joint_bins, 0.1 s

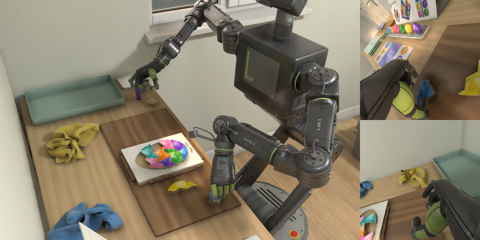R joints 79 108 -100 134 32 -19 117, 396 -339 140, 44 65 -61, 83 -56 0, 31, tips 16 15 107, 16 78 107, 6 44 74, -10 40 66, -21 39 59. L joints 70 41 -86 121 42 -112 123, 432 198 40, 0 0 -100, -65 -76 0, 31, tips 16 -15 108, 16 -79 108, 6 -44 74, -10 -40 66, -22 -39 59. Torso joints 348. Base. Camera 1010 867 953, -45 -68 -58, -84 55 0

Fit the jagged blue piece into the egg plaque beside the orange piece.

128 128 129 128 129 128 128 81 128 128 128 128 128 128 128 128 128 128 128 128 128 128 128 129 128 125 127 128 130 129 85 128 128 128 128 128 128 128 128 128 128 128 128 128 128 128 128 128 128 128
